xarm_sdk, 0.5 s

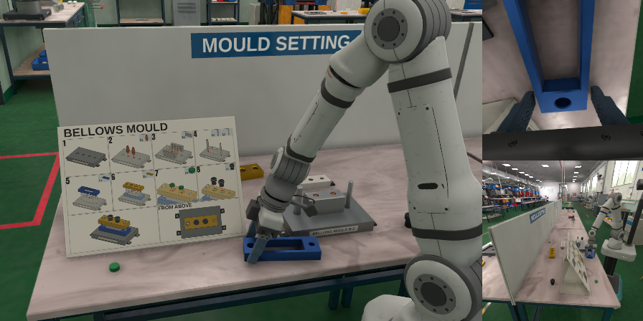R 423 -193 19, 33 9 -94, -27 96 0, 73. Base. Camera 279 595 622, 19 -88 -43, -97 -22 2
arm.set_servo_cartesian([423.2, -193.1, 19.0, -180.0, 20.0, -164.1])
arm.set_gripper_position(564)
base.move(0.0, 0.0, 0.0)

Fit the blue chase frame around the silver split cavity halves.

arm.set_servo_cartesian([402.1, -199.4, 18.1, -180.2, 19.5, -164.1])
base.move(-0.3, 0.0, 0.0)
